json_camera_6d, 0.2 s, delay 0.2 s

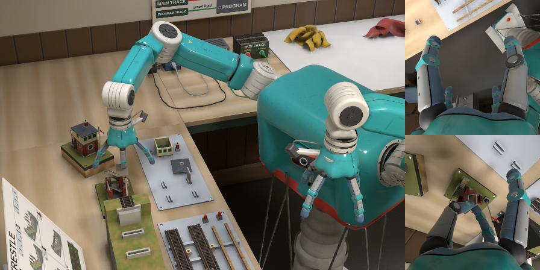R -215 77 1692, 0 83 56, 13 56 -82, 0, tips 0 -5 123, 76 0 122, 0 7 123, -77 0 121. L 256 125 1231, -1 83 56, -60 -45 66, 126, tips 0 73 123, 73 0 123, 0 -73 123, -73 0 123. Base. Camera 1919, 1 -83 -56
{"right": {"position": [-0.215, 0.077, 1.692], "rotation": [0.991, -0.070, 0.112, 0.133, 0.555, -0.821], "gripper": 0.000, "thumb": [0.000, -0.005, 0.123], "index": [0.076, 0.000, 0.122], "middle": [0.000, 0.007, 0.123], "ring": [-0.077, 0.000, 0.121]}, "left": {"position": [0.256, 0.125, 1.231], "rotation": [-0.796, 0.332, -0.506, -0.605, -0.449, 0.657], "gripper": 0.126, "thumb": [0.000, 0.073, 0.123], "index": [0.073, 0.000, 0.123], "middle": [0.000, -0.073, 0.123], "ring": [-0.073, 0.000, 0.123]}, "base": [0.000, 0.000, 0.000]}

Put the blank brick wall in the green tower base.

{"right": {"position": [-0.240, 0.078, 1.701], "rotation": [0.957, -0.154, 0.247, 0.291, 0.538, -0.791], "gripper": 0.000, "thumb": [0.000, 0.007, 0.116], "index": [0.075, 0.000, 0.121], "middle": [0.000, -0.009, 0.113], "ring": [-0.076, 0.000, 0.122]}, "left": {"position": [0.256, 0.125, 1.231], "rotation": [-0.796, 0.332, -0.506, -0.605, -0.449, 0.658], "gripper": 0.126, "thumb": [0.000, 0.073, 0.123], "index": [0.073, 0.000, 0.123], "middle": [0.000, -0.073, 0.123], "ring": [-0.073, 0.000, 0.123]}, "base": [0.000, 0.000, 0.000]}
